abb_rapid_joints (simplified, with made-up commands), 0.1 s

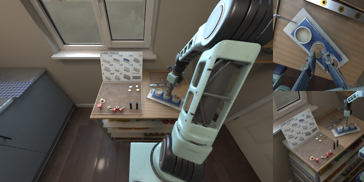R joints 19 27 4 108 -3 45 -49, 481 -126 1007, 1 -1 -100, 59 -81 1, 19. Torso joints 428. Base. Camera -2 136 1561, 65 0 -76, 1 -100 0
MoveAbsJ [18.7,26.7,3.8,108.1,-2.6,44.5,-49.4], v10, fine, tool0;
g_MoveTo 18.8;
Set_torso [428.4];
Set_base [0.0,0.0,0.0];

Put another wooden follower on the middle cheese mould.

MoveAbsJ [18.6,27.3,3.8,108.3,-2.7,43.8,-49.3], v30, fine, tool0;
g_MoveTo 10.9;
Set_base [-0.1,0.0,0.0];
